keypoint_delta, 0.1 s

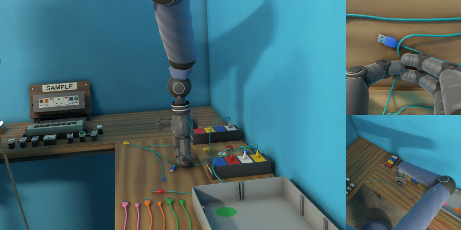R 6 533 1448, 1 100 -1, -7 1 100, 0, tips 0 -8 160, 15 6 161, -15 5 162. Base. Camera 537, -2 24 97, 100 6 0

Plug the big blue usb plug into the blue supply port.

Rt500504496i500497497m500495497 B500500500
